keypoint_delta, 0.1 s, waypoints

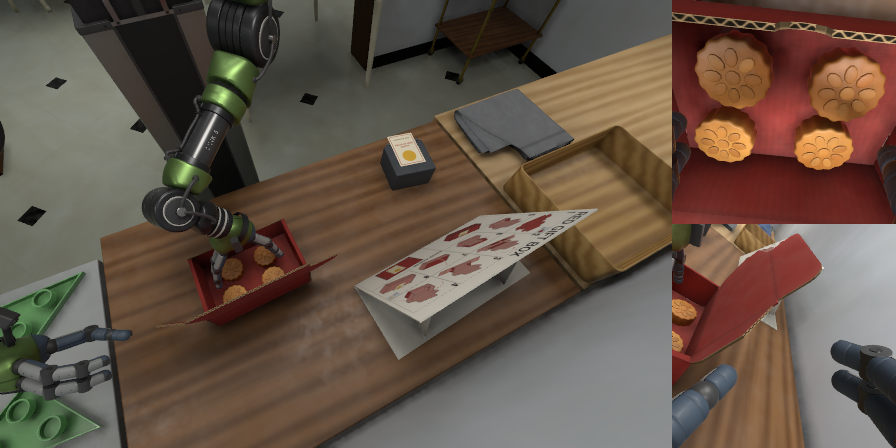R -330 508 43, 96 22 14, 26 -73 -63, 66, tips 0 -42 145, 12 40 146, -12 41 147. L -181 668 241, 11 96 -25, 88 2 47, 126, tips 0 75 145, 12 -74 146, -12 -74 146. Base. Camera 736, 3 88 47, 100 -3 0

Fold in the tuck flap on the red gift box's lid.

R503499502499504503502497498t500499500i500500500m500500500 L501500500500500501500501501t500496500i500505500m500505500 B499500500
